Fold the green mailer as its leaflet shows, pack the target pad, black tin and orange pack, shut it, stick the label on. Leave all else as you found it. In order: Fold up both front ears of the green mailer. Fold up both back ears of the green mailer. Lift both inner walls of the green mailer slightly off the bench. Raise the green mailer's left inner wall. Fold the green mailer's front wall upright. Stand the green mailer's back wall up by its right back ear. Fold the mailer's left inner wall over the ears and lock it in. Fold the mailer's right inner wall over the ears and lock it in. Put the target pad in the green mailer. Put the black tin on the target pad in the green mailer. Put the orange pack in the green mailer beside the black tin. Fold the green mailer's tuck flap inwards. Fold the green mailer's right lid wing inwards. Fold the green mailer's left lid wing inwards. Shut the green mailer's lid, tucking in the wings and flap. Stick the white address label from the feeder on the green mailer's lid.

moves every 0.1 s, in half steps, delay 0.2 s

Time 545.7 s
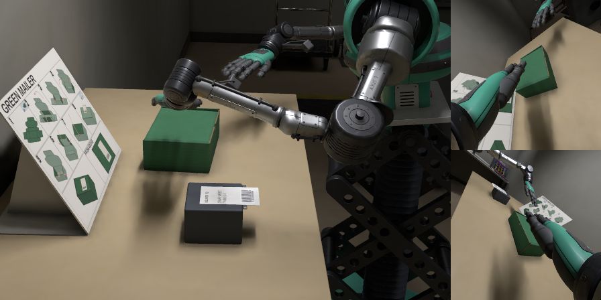C522 R518639684475590463451456425029t556604574i527643597m504653602r482647596l460623585e610612767 L477633593497598522515522404029t556396574i526357597m504347602r482355598l460377585e557609538

Lt510508504i500504505m500502502r500499498
Lt522533521i499512513m501513511r501523517l501508508
Lt513562538i498527522m502529519r504572519l506540520
Lt479584544i498527519m502536518r507598485l515574502
Lt441584528i499521512m501531511r506573449l517571468
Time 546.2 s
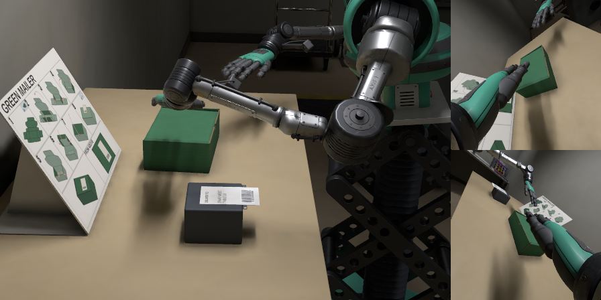C522 R518639684475590463451456425029t556604574i527643597m504653602r482647596l460623585e610612767 L477633593497598522515522404040t573415587i526365606m505356610r483370611l461383591e557609538

Li499513506m500518504l505539460
Lt468527498m500508501l506509475
Lr500500494l504500491
Lt496504499l502500495
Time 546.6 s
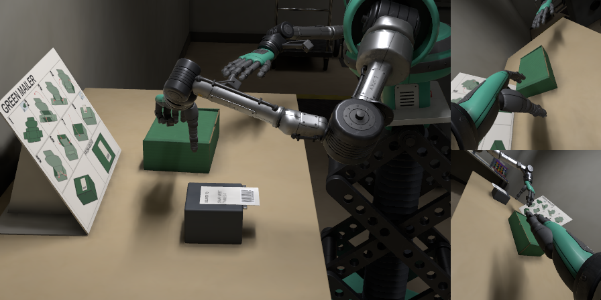C522 R518639684475590463451456425029t556604574i527643597m504653602r482647596l460623585e610612767 L477633593497598522515522404096t522507625i524392623m506392625r490460569l477461566e557609538

hold
hold
hold
B499500504
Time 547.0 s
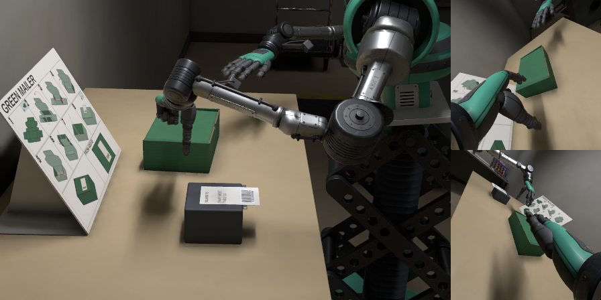C522 R518639684475590463451456425029t556604574i527643597m504653602r482647596l460623585e610612767 L477633593497598522515522404096t515513623i524394624m506393625r490460566l479461560e557609538

B496499516
B491497532
B487495548
B484494559
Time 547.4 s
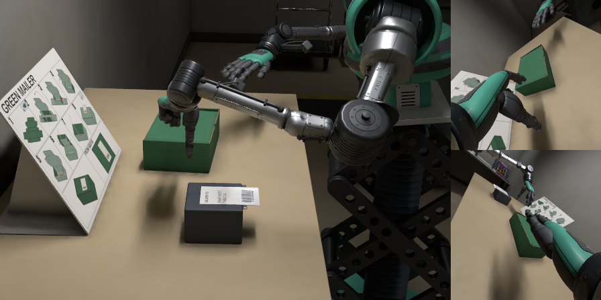C522 R518640680477590462454456423029t556604574i527643597m504653602r482647596l460623585e606612768 L481633587496598522520522404096t515513623i524394624m506393625r490460566l479461560e564609536

B482494565
B482494566
B483494563
R500500500 B485495555
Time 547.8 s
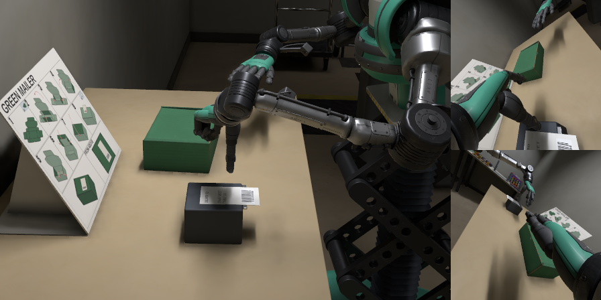C522 R522639664484590459470456416029t556604574i527643597m504653602r482647596l460623585e591612767 L503633566492598521537522410096t515513623i524394624m506393625r490460566l479461560e594609532

B488496543
B493497527
B497499511
hold
